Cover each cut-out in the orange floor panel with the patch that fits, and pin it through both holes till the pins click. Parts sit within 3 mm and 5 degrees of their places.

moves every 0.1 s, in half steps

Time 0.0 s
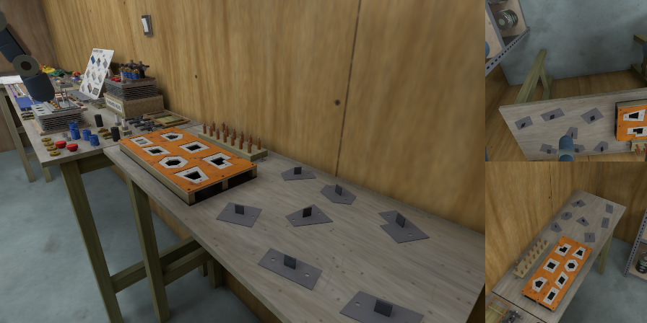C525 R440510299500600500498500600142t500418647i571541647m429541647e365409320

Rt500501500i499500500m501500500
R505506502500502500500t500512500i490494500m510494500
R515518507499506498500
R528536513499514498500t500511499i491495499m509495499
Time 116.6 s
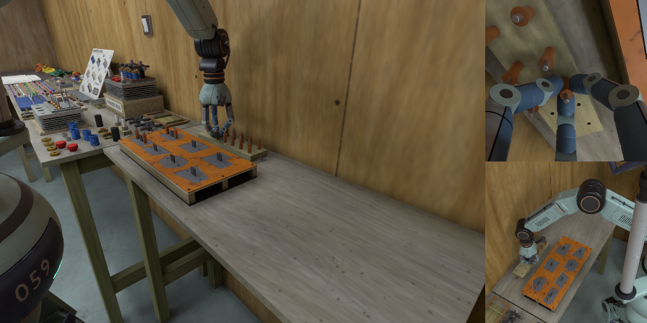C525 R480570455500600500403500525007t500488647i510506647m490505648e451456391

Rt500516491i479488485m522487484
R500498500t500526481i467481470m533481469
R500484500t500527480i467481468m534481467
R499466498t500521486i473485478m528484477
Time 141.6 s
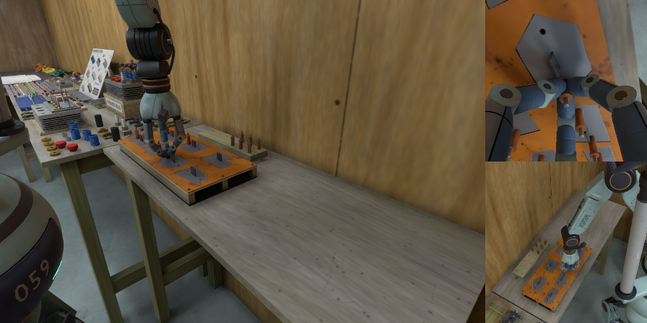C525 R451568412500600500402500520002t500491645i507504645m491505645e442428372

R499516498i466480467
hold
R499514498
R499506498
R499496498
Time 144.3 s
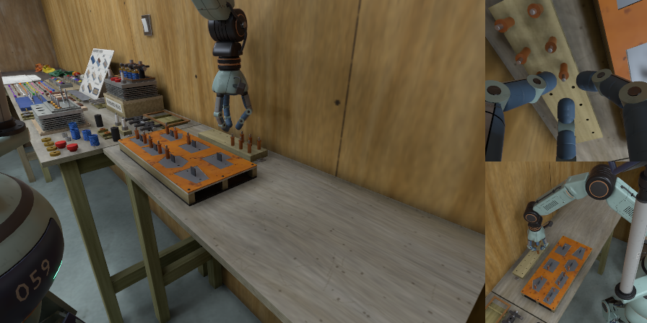C525 R491561441500600500402500519023t500481646i517510647m483510647e456445381

hold
hold
hold
R500512500
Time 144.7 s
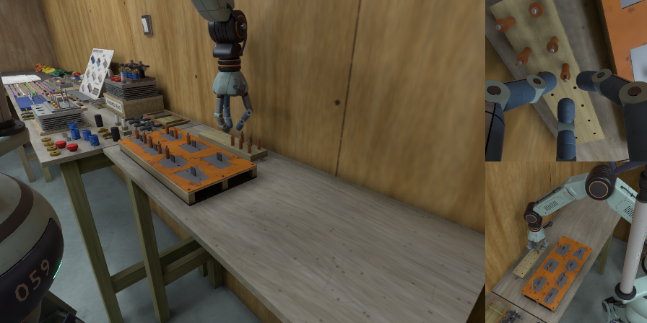C525 R491561441500600500402500519023t500481646i517510647m483510647e456446381

R501524502
R501534502
R501536502t500504501i495497500m504497500
R500532500
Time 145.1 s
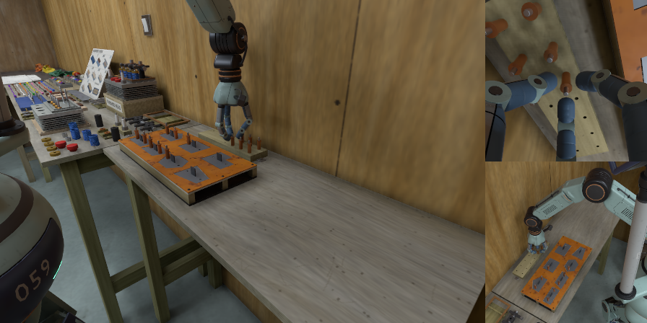C525 R491568441500600500402500519019t500483647i515509647m485509647e457450383

R500524500t500504500i495497500m504497500
Rt500506500i495497500m505497500
Rt500506500i495497500m505498500
Rt500505500i495497500m505498500
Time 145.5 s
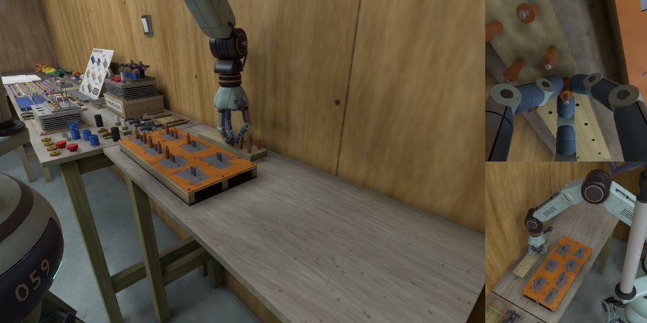C525 R491570441500600500402500519008t500489647i510506648m489506647e458451384

Rt500501500
R500502500t500512493i484491489m515491490
Rt500523484i471483475m528483476
Rt500531477i464479463m536479464
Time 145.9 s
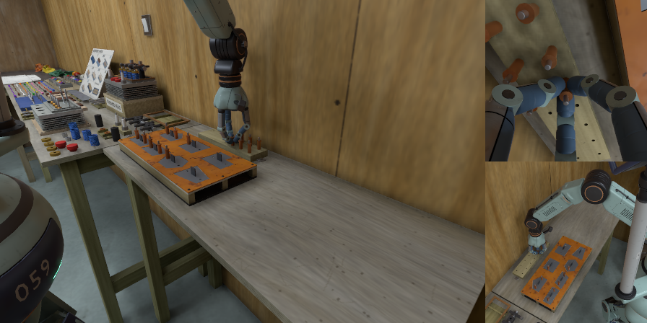C525 R491571441500600500402500519003t500491646i508505646m491504646e458451384

hold
R500492500t500529479i465479465
R500482500i466479466
R499466498
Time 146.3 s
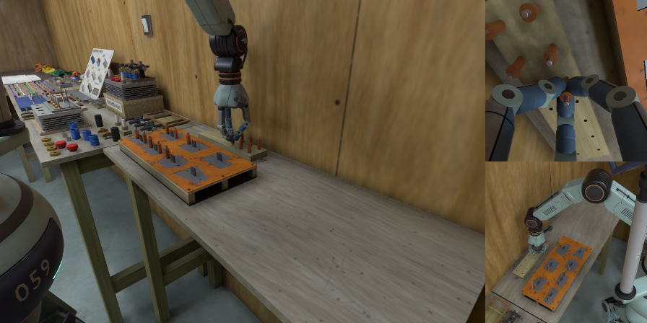C525 R491569441500600500402500519003t500491646i507505646m491504646e458450383

R497450497500502500500
R482450487500510500500
R460462472500520500500
R442476460500532500500
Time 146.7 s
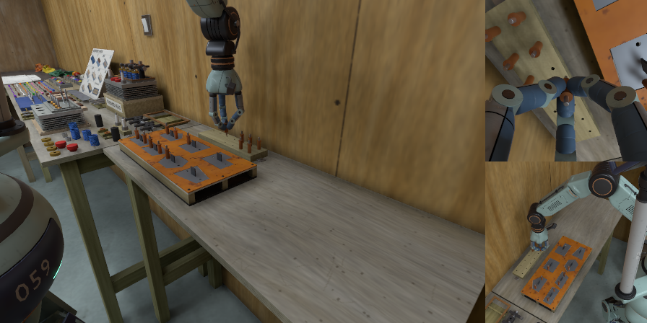C525 R486559437501600500405500530003t500491646i508505646m491504646e454442379

R430488451501546502500
R432502449499548503500
R438512455498540501500
R454520468498528501500
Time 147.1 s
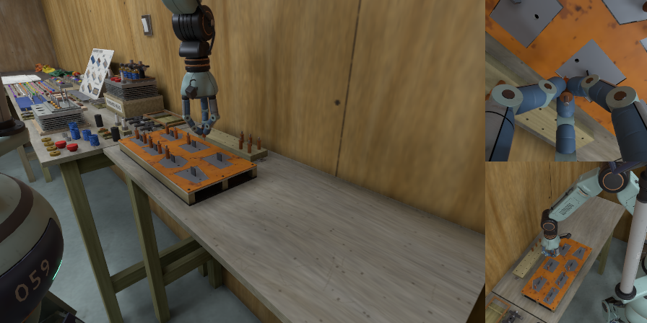C525 R472560427501600500419500559003t500491646i508505646m491504646e448433374

R474524482501516502500
R491520493
R497510499
hold
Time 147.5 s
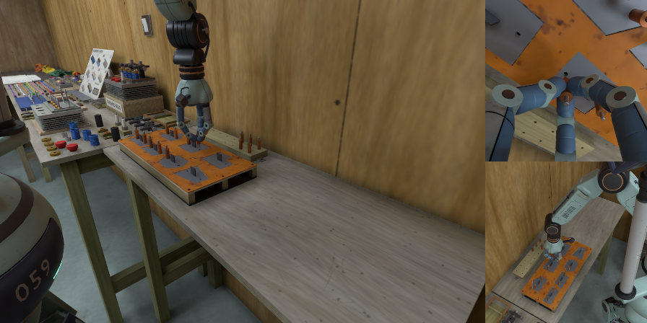C525 R469563425500600500422500562003t500491646i508505646m491504646e448433374

hold
hold
R502502499
R501506502
R501512502
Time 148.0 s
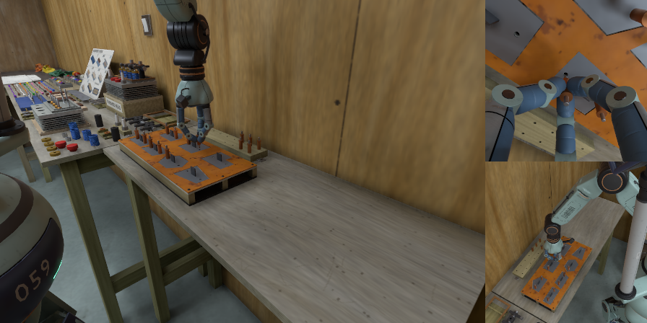C525 R469564426500600500422499562003t500491646i507505646m491504646e448433375

R500516500
R499518498
R499522498
R500526500
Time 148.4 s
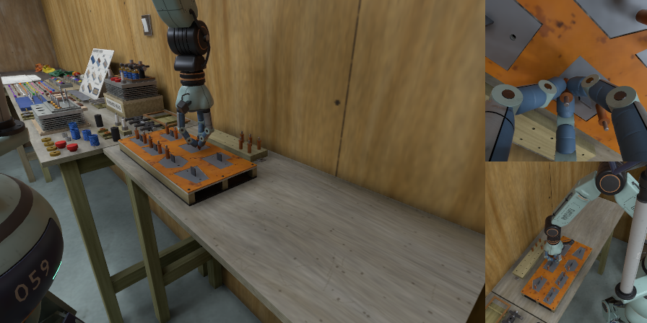C525 R469567426500600501421500562002t500491645i508505646m491504646e449435376

R500524500m535481467
R500524500
hold
hold
R499506498
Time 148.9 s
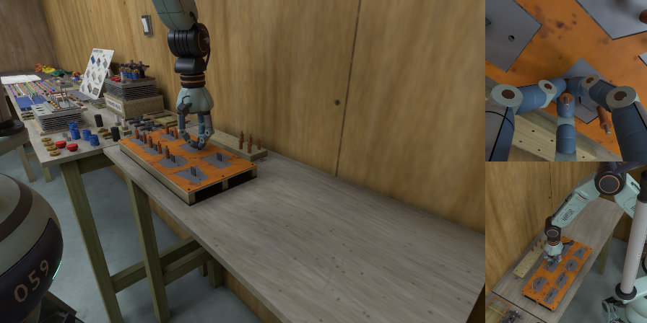C525 R470568426500600501421499562002t500491645i507505646m491505646e449436377

R499498498
R500496500
hold
hold
R500500500t500516491i480488486m520489486
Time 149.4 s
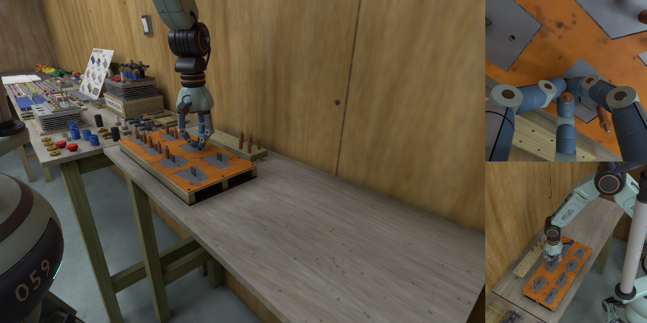C525 R470567426500600500421500562003t500491645i507505646m491505646e449436376

Rt500499500i499500500m501500500
Rt500498500i502501500m498501500
R500496500t500496500i503502500m497502500
R500484500t500492499i508504499m494504499
R500468500t500492500i508504499m494504499
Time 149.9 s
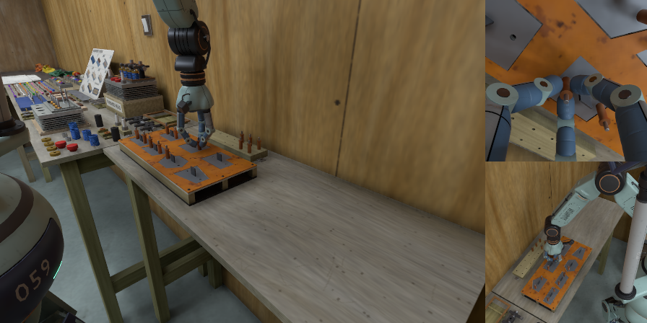C525 R470567426500600500422500562010t500487646i510507647m488506646e448435376

R506448504t500495501i506503500m496503500
R515438511500498500500t500498501i503501501
R541450529498490501500
R565472548498482501500
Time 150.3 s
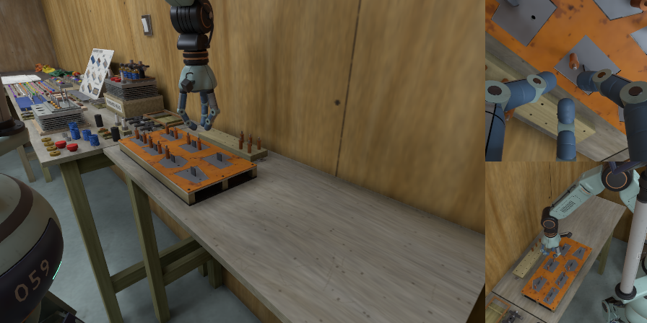C525 R472555427500600501420500561023t500481647i517510647m483510646e447431372

R580494560500474500500
R583508563499470498500
R579522558499468498500
R570530550502470499500
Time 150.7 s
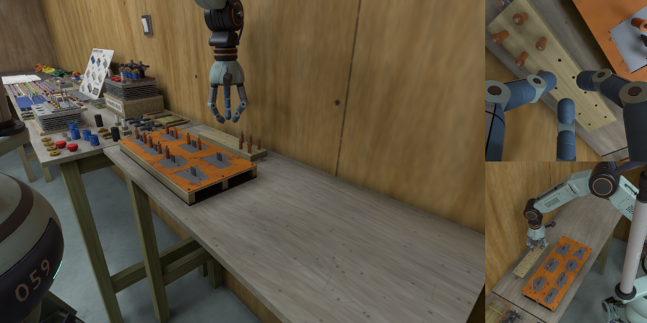C525 R491555441499600499409500541023t500481647i517510647m483510646e455444380

R548532535502478499500
R524530519501486497500
R509518507
hold
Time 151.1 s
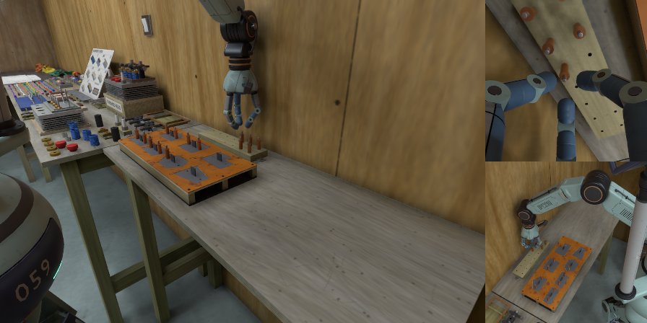C525 R498561447500600500405500530023t500481647i517510647m483510646e459453384

R502500499
hold
hold
hold
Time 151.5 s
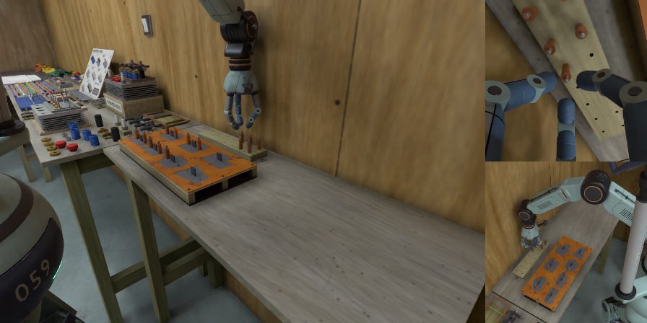C525 R498561447500600500405500530023t500481647i517510647m483510646e459452384

R500510500
R501522502
R501534502
R501538502t500505500i495497500m503498501
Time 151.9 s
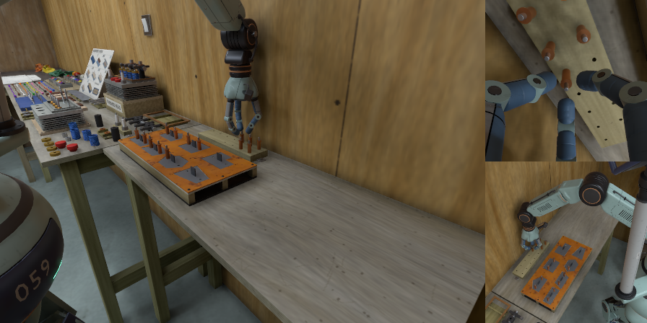C525 R498567447500600500405500530023t500481647i517510647m483510646e459455385

R500532500
R500522500t500505500i495497500m504498500
R500512500t500505500i495497500m505497500
Rt500505500i495497500m505497500
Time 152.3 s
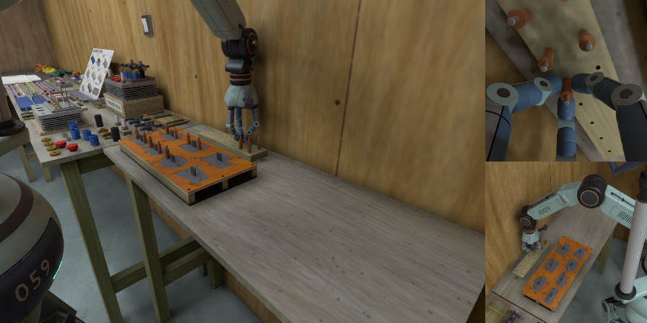C525 R498571447500600500405500530011t500488647i511507647m488507647e460458386

Rt500505500i495497500m505497500
Rt500505500i494497499m505497499
Rt500511494i485491490m515491490
Rt500522485i472484476m528484477
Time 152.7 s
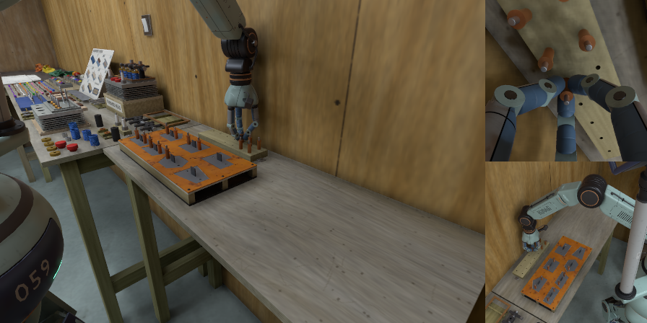C525 R498571447500600500405500530005t500490647i509505647m490506647e460458386

R500498500t500530476i463479462m537479463
R500484500t500529478i465480465m536480465
R499468498t500528479
R493450492t500527480
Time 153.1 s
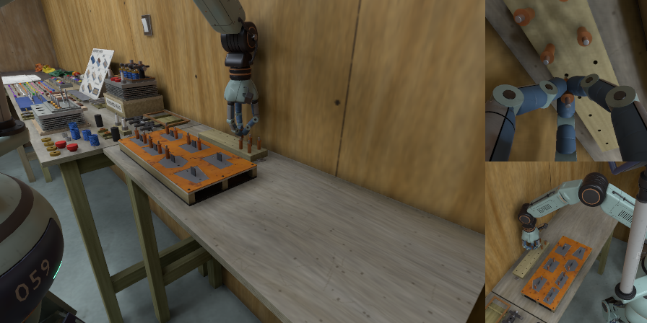C525 R498566446500600500405500530002t500492645i508504646m490505646e460456385

R484440480500502500500
R464448456500508500500
R446464435499512503500
R435476424499516503500i464483465m535478465
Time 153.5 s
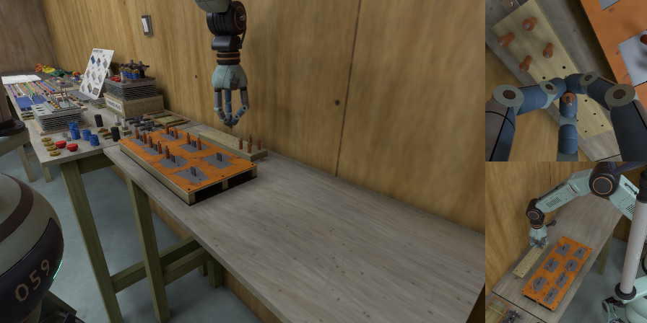C525 R489556436500600500407500536002t500493645i510502646m493508646e455442378

R433486418500520500500
R430494417500522500500i462486465m532476467
R431498419499522503500
R433504418499520503500t500526481i460487465m530474467
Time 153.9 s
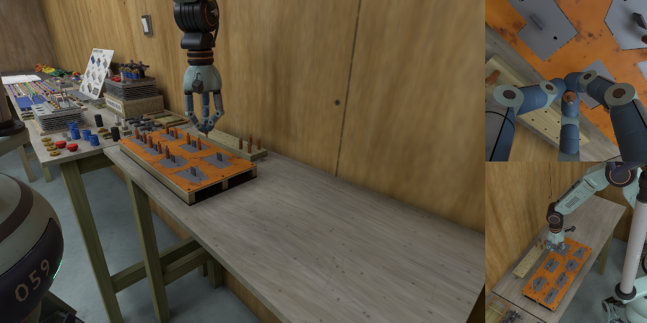C525 R474555418500600501414500551002t500493645i510501646m494508645e448428367

R434510420498520501500
R435520424498518501500
R445528433498516501500i460488464m530474467
R464534456499510503500
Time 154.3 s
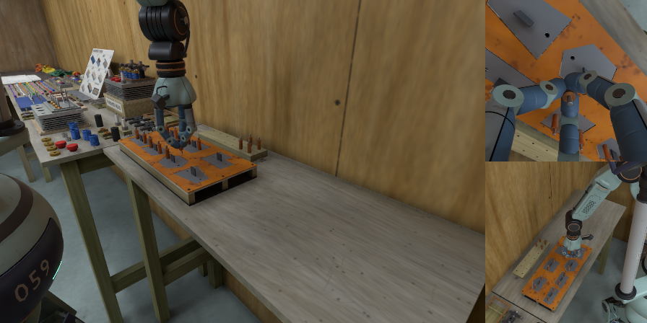C525 R461559403501600500421500561002t500493645i510501646m494508645e444422361

R481532479t501526481i459489464m529473467
R495520493
hold
R500500500500502500500
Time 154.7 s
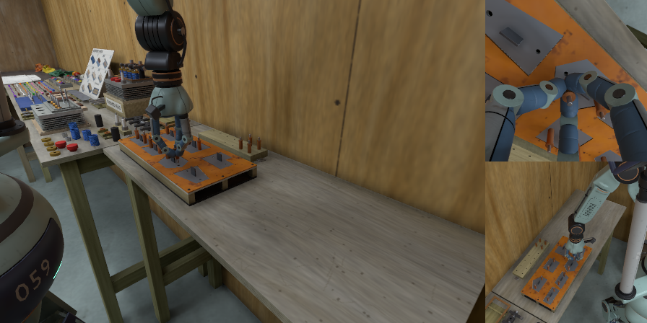C525 R460563401500600500421500562002t500493645i510501646m493508646e445423363

Rt501526481i459490464m530472466
hold
hold
R500502500
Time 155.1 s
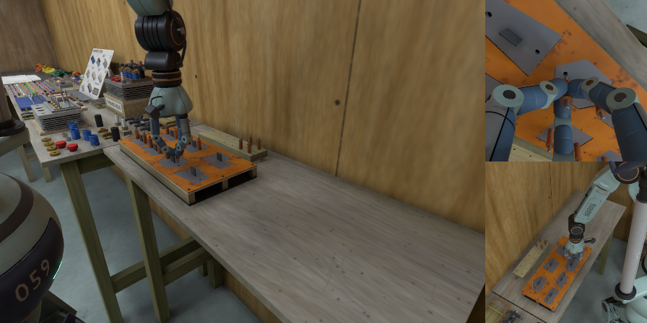C525 R460563401500600500422500562004t500495643i498510643m486496645e445423363

R502504499t501525481i464485466m537478464
R502510499t500512492i491477485m529502482
R500516500t500501501i506483502m517511496
R500520500i506483503m518510496
